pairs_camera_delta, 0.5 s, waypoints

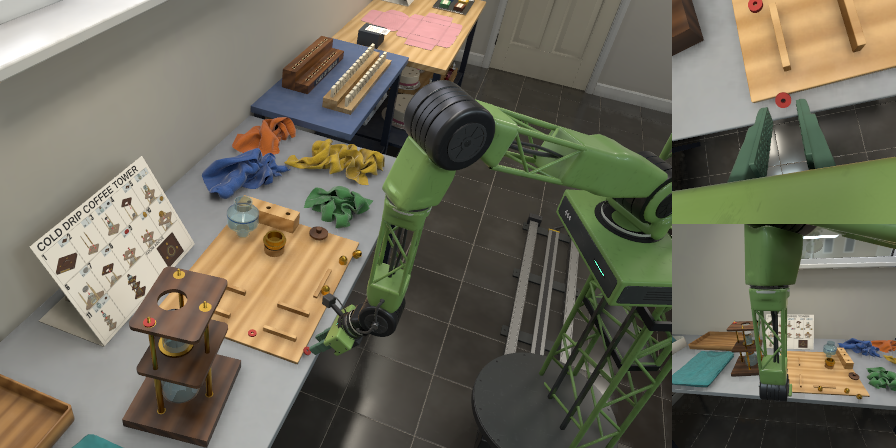R -51 299 1463, -64 45 63, 34 -56 75, 29. Base. Camera 1189, 10 -77 -63

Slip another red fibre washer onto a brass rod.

position x=-21 y=+19 z=+22 rotation rx=-0.8 ry=+0.0 rz=-1.9 | base forward=+0 left=+0 turn_left=+0.0
